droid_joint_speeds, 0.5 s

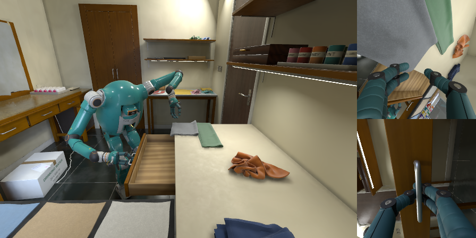R joints 14 35 0 106 -62 34 -87, 491 -205 725, 68 72 -8, -5 -6 -100, 0, tips 0 0 143, 12 1 145, -12 3 144. L joints 166 100 -141 144 57 -46 -97, 475 223 916, 62 -22 -75, 77 0 64, 30, tips 0 24 146, 12 -23 147, -12 -23 146. Torso joints 363. Base. Camera 1329 -631 1347, -66 67 -36, 71 71 1

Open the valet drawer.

[-0.06, 0.00, 0.05, 0.02, 0.04, 0.05, -0.04, 1.00, 0.000, 0.000, 0.000, 0.000, 0.000, 0.000, 0.000, 0.000, 0.000, 0.00, 0.00, 0.00, 0.00, 0.00, 0.00, 0.00, 0.76, 0.000, 0.000, 0.000, 0.000, 0.000, 0.000, 0.000, 0.000, 0.000, 0.000, 0.000, 0.000, 0.000]
